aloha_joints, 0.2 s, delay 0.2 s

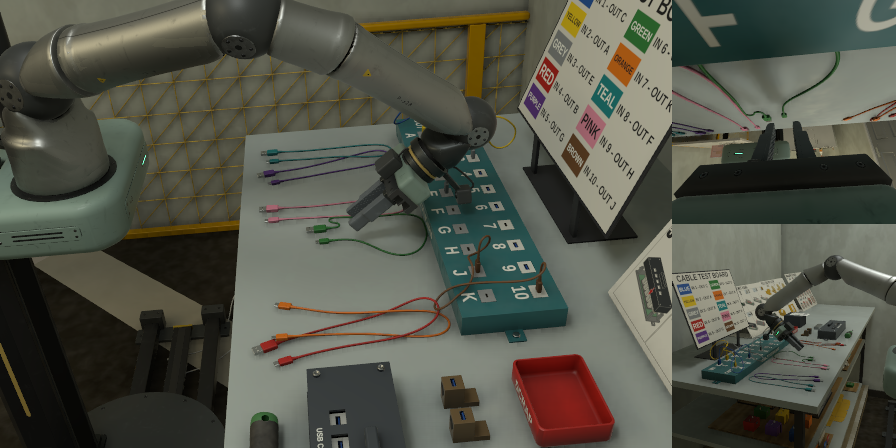R joints 28 67 34 71 -30 102 11, 502 -105 45, -76 0 -64, 0 -100 0, 25. Torso joints 564. Camera 432 -1041 656, 3 83 -55, 100 -7 -5
[0.487, 1.174, 0.591, 1.244, -0.518, 1.780, 0.188, 0.23, 0.564]

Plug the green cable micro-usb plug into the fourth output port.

[0.510, 1.177, 0.598, 1.342, -0.549, 1.765, 0.199, 0.20, 0.565]
